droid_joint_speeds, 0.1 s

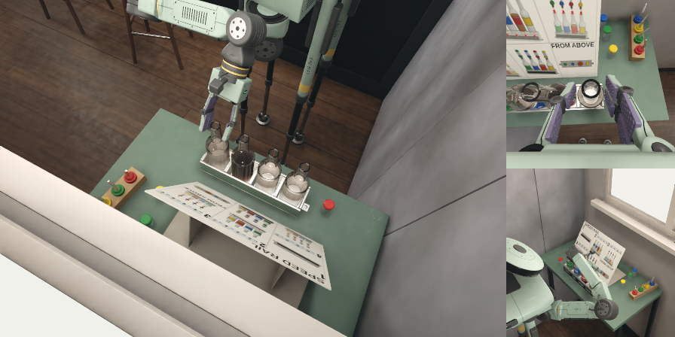R joints 58 107 -52 136 -86 97 80, 608 83 210, 58 3 -82, 5 -100 0, 50. Torso joints 574. Base. Camera 932 362 847, -40 -20 -90, -54 84 5

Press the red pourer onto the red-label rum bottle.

[0.01, 0.10, 0.28, -0.34, 0.34, 0.15, -0.33, 0.55, 0.000, 0.000, 0.000, 0.00]
